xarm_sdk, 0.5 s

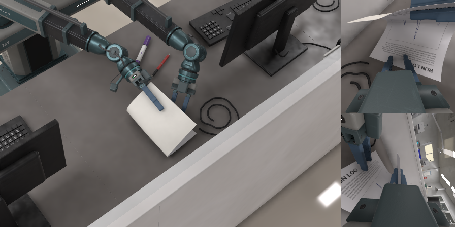R 778 32 113, 97 2 -23, 21 -41 89, 2. L 795 84 15, 39 -66 -64, -86 -51 0, 30. Camera 1523 -609 1630, -39 36 -84, 63 78 4
right.set_servo_cartesian([777.7, 32.3, 113.0, 104.3, -23.8, 85.0])
right.set_gripper_position(18)
left.set_servo_cartesian([794.8, 83.7, 15.1, 179.8, -50.4, -59.3])
left.set_gripper_position(318)

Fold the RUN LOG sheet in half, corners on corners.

right.set_servo_cartesian([778.5, 36.7, 107.9, 105.5, -20.5, 85.2])
right.set_gripper_position(0)
left.set_servo_cartesian([794.5, 83.8, 12.8, 179.6, -50.0, -59.1])
